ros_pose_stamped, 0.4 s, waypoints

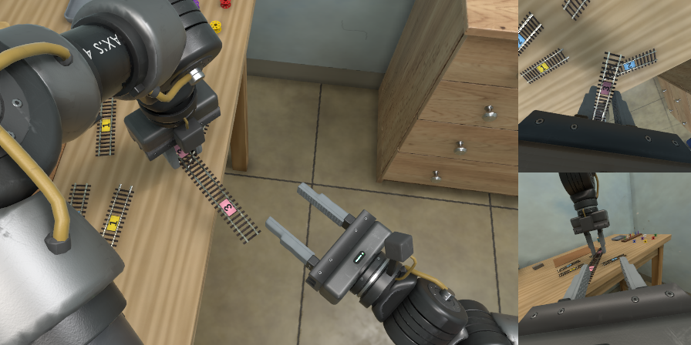R 439 351 873, 50 87 0, 87 -50 0, 54. L 503 518 849, 0 0 -100, 77 -63 0, 29. Camera 215 351 1445, 42 8 -90, 21 -98 1
right_pose: {position: {x: 0.4389, y: 0.3506, z: 0.8734}, orientation: {x: -0.613, y: -0.355, z: -0.612, w: 0.352}}
right_gripper: {position: 0.0543}
left_pose: {position: {x: 0.5027, y: 0.5176, z: 0.8493}, orientation: {x: -0.904, y: -0.428, z: -0.002, w: 0.000}}
left_gripper: {position: 0.0288}

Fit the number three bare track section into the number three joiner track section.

right_pose: {position: {x: 0.4385, y: 0.3506, z: 0.8736}, orientation: {x: -0.612, y: -0.355, z: -0.612, w: 0.352}}
left_pose: {position: {x: 0.4403, y: 0.5440, z: 0.8138}, orientation: {x: -0.969, y: -0.246, z: -0.004, w: 0.000}}
left_gripper: {position: 0.0158}
